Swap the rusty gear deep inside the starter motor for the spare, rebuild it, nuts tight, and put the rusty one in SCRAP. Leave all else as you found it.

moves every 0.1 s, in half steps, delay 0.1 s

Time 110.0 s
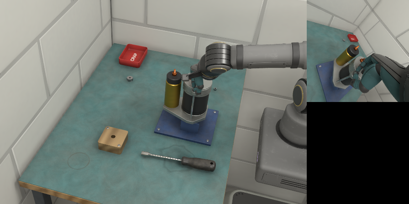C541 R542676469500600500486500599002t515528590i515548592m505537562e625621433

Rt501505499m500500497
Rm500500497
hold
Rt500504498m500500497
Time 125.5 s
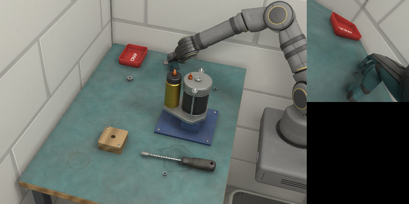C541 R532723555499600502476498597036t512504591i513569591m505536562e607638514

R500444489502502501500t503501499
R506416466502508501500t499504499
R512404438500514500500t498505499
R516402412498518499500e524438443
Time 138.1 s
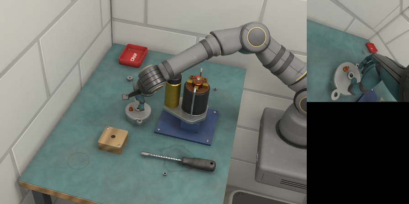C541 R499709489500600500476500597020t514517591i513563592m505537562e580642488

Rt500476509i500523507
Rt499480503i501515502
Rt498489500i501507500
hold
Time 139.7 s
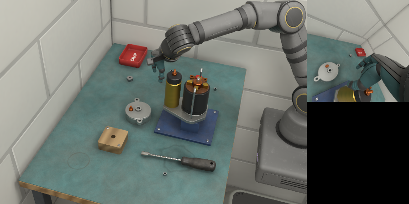C541 R515673486499600499467500594025t513513605i513565605m505537562e602622486

R589462486501486498500t500497500i500503500m500500501
R578488487500488496500t500498500e601466346
R582514486501486496500e599490304
R593532486501486498500
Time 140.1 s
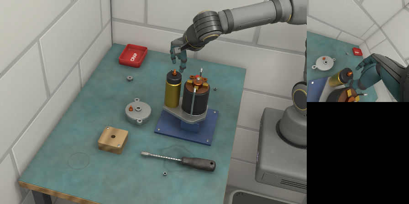C541 R530664484500600500460500591023t513515604i513564605m505537562e621612472

R586540487499488504500
R567540493498490506500
R539534498
hold
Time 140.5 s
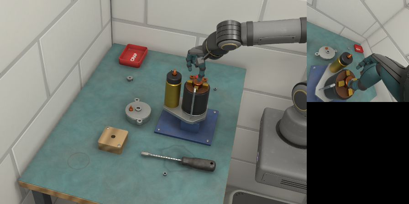C541 R543670482500600500453500588025t513513604i513566605m505537563e634614447

hold
hold
hold
hold
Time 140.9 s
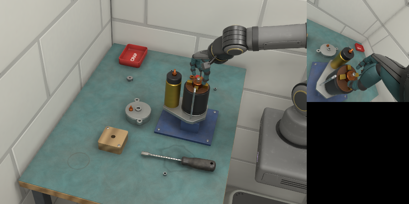C541 R545673481500600500452500588025t513513604i513566605m505537563e637615445

hold
hold
R497500503
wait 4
R499512502
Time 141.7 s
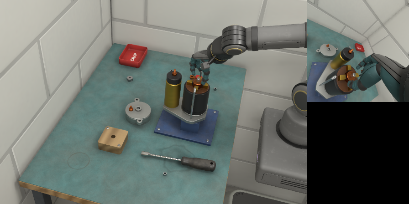C541 R545673482500600500452500588025t513513604i513566605m505537563e636615446

R500524500
R500532500
R500532500
R499522502
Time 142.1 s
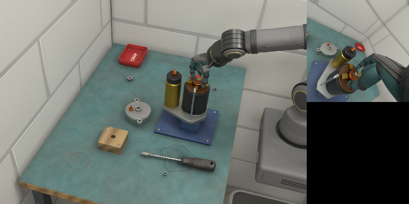C541 R545677481500600500452500588025t513513604i513566605m505537563e636615446

hold
hold
R499502502
hold
hold
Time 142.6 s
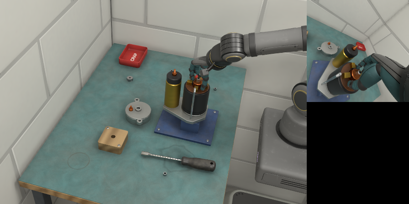C541 R545679481500600500452500588025t513513604i513566605m505537563e635615446

Rt500505500i500495500
hold
Rt500505500
Rt500504500i500496500
Rt500504500i500496500
Rt500504500i500496500
Rt500504500i500496500
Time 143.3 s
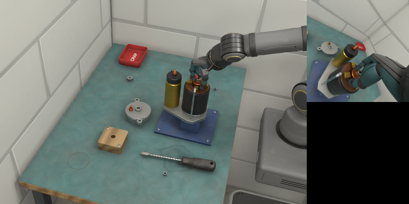C541 R545679481500600500452500588016t513519604i513559605m505537563e636615446

Rt500502500i500501500
Rt501515496i502486496m500500498
Rt503530488i504471488m500500497
Rt505540479i507462479
Ri506463479m500500497
Rt505539479i505462478m500500497
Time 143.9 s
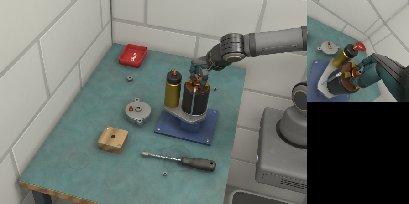C541 R545679481500600500452500588011t513523604i514556605m505537560e636615446

Rt505536482i506465481
Rt504530487i505470487m500500497
Rt503523492i503477492
Rt502518494i503481494m500500497
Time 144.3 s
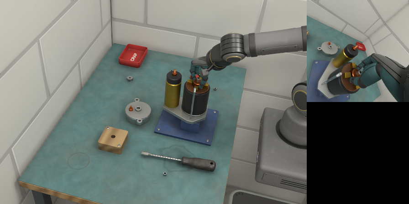C541 R545679481500600500452500588011t513523604i513557605m505537557e635615446

hold
Rm500500498
hold
hold
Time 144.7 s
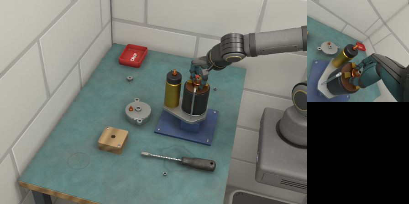C541 R545679481500600500452500588012t513523604i514557605m505537554e636615446

Rm500501499
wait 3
R499500502
R499498502
hold
R499496502
hold
R499494502
R499492502t503523492i502477491
R499490502t504527489i503473488
R499488502t504531487i504470486
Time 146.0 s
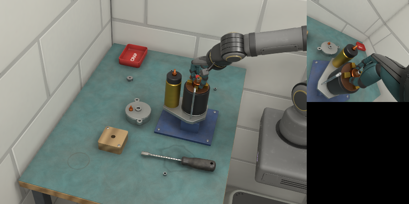C541 R545679481500600500452500588012t513523604i515557605m505538553e636615446

R499488502t504534484i505467483
Rt504538480i507464480
Rt504539478i508463478
R499492502
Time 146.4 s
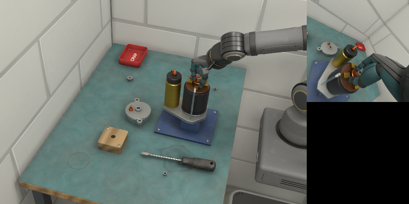C541 R545678481500600500452500588011t514523604i513556605m505538553e636615446

Rt504538479
hold
hold
R499492502
R499490502
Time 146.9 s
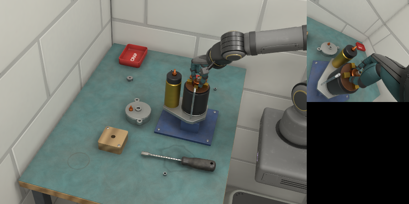C541 R545678481500600500452500588011t514524604i513556605m505538553e636615446

R499486502
R499484502
R499472502
R501468503
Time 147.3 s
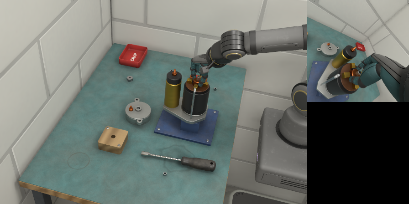C541 R545677481500600500452500588011t514524604i513556605m505538553e636615446

R502464501
R502460501
R499450502
R499436502
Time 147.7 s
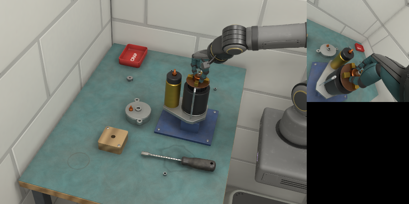C541 R545672481500600500452500588011t514524604i513556605m505538553e637615446

R499416502
R499400502
R499388502
R499388502t503538479
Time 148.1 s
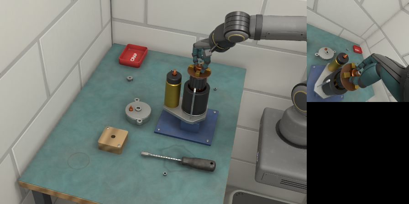C541 R545662481500600500452500588011t514524604i513556605m505538553e637615446

R494400500
R484420496500498500500
R466446489500494500500
R445470481500490500500
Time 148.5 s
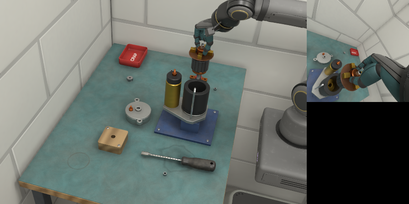C541 R544646481500600500452500588011t513524604i513557605m505538553e636614449

R425490472501486498500
R410502466501484498500
R405512464500484500500
R404524466497484503500
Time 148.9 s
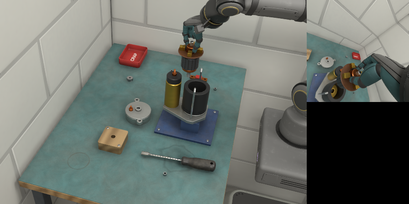C541 R534644477502600501446500584011t513524604i513557605m505538553e627612460

R404542466499484504500
R403560463499484504500
R403572461499482502500
R406576460499482502500e401552525
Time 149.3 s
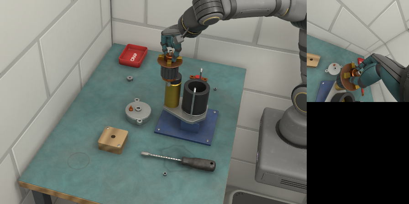C541 R519650472501600500440501580011t513524604i513557605m505538553e610616478

R408578461500482500500
R407578463502482501500
R407576463502484501500
R409574464501484503500
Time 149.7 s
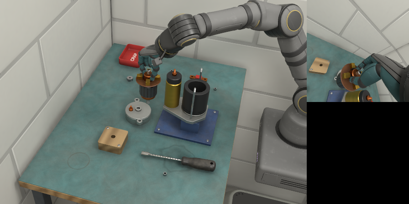C541 R504663466501600499433501574011t513524604i513557605m505538553e595624481

R409574464499484502500
R412572467499482502500
R420568470501484503500t503538479i507462477
R433562475501486503500
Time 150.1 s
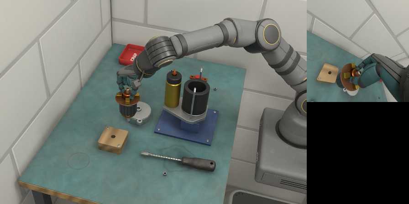C541 R490676460501600499427501568011t513524604i513557605m505538553e582635477

R453552482
R471540491
R486522497499496502500
hold
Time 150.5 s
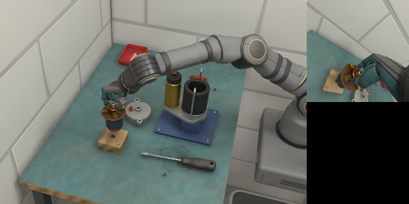C541 R481686456500600500423500564010t508524604i514557605m505538553e575644472

Rt511537480
hold
hold
hold
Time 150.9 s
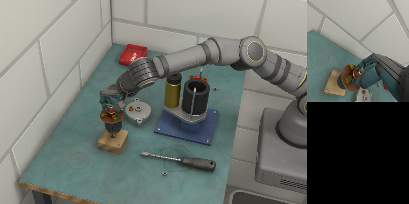C541 R480688456500600500422500563010t506525603i515556605m505538553e575645472

hold
R506490502t513537479i506462477
R507490503
hold
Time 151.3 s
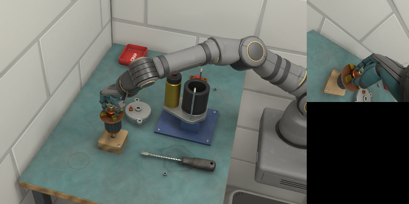C541 R480688456500600500422500563010t508524604i515556605m505538553e575645472

hold
hold
R503492503503500499500
R502492505503500497500t501537479i508463478
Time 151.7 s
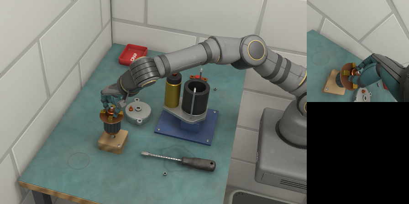C541 R480687456500600500422500563010t518524604i512556605m505538553e575644473

R502492505503500497500
hold
Rt499537480
hold
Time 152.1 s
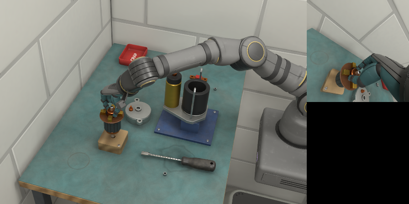C541 R480687457502600501422500563010t519524604i512556605m505538553e575645472

hold
R504492501503500499500
R504494501503500497500
R504496501
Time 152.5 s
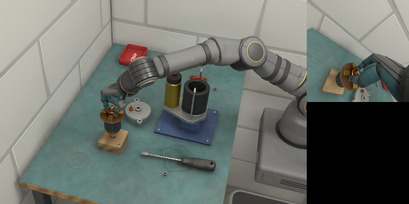C541 R480687457502600502422500563010t517524604i512556605m505538553e575645472

R502502501t499537480i508462477
R501504503
R501508503
R503508503
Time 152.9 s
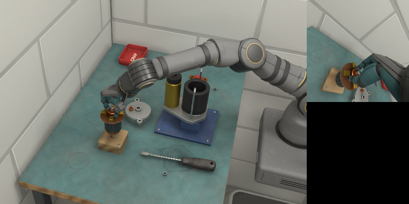C541 R481689457503600503422501563011t516524604i513557605m505538553e574645471

R503508503
R504508501
R502508501
R502508501
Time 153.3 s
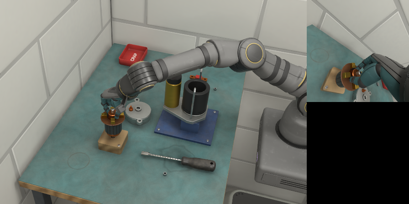C541 R481691457503600503422501563011t513524604i513557605m505538553e574646471

R502506501
R504506501
R504508501e495508507
R503508503501500498500e498508506
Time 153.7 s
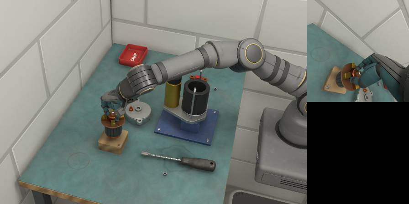C541 R480693457503600503422501563011t512524604i513557605m505538553e574646472

R503508503
R501504503
hold
hold
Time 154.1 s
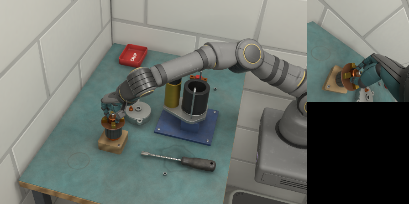C541 R481695457504600503422501563011t512524604i513557605m505538553e573647472

R503498503500500500500
hold
hold
R501498503
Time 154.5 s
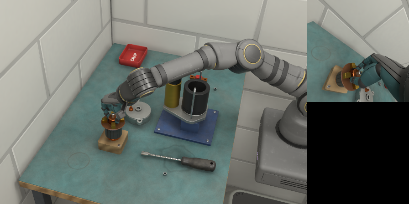C541 R481695457503600503422501563011t512524604i513557605m505538553e573647472

R501494503
hold
hold
hold
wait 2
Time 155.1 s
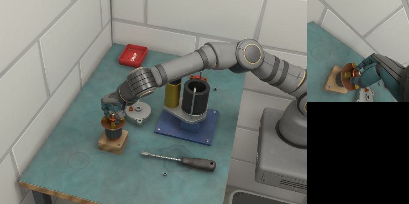C541 R481695457504600503422501563011t512524604i513557605m505538553e573647472

hold
hold
R501498503t503528488i505471486
Rt500509498i501491498
Rt500499500i500501500
